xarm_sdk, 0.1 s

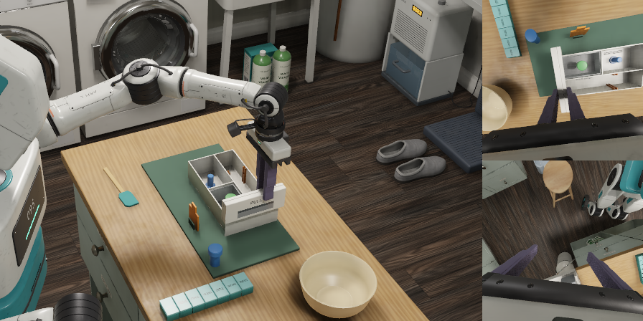R 360 -463 271, 0 0 -100, 0 100 0, 128. L 608 303 123, 1 -2 -100, -49 87 -2, 21. Base. Camera 571 -1143 1362, -1 78 -62, 100 5 5
right.set_servo_cartesian([359.7, -463.3, 271.5, 180.0, 0.1, 179.9])
right.set_gripper_position(850)
left.set_servo_cartesian([607.7, 303.5, 123.0, -178.8, 0.2, -150.4])
left.set_gripper_position(140)
base.move(0.0, 0.0, 0.0)

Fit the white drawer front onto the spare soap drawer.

right.set_servo_cartesian([360.1, -463.1, 271.6, 180.0, 0.0, 179.9])
left.set_servo_cartesian([607.9, 302.1, 120.9, -178.9, 0.4, -150.4])
left.set_gripper_position(2)
